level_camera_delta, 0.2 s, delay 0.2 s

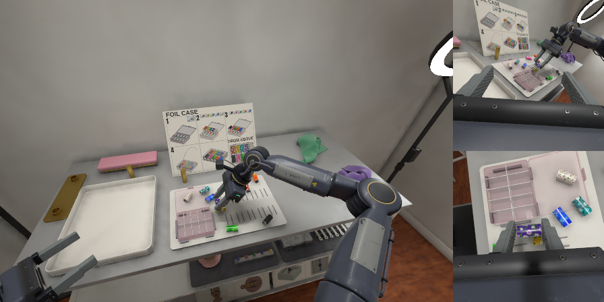R -32 570 444, -56 82 -9, -14 1 99, 40. L -332 448 214, 61 7 79, 78 -24 -58, 110. Base. Camera 1415, 0 61 79, 100 0 0

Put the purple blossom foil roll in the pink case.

R435514480500490500496 L500500500500500500500 B500500500
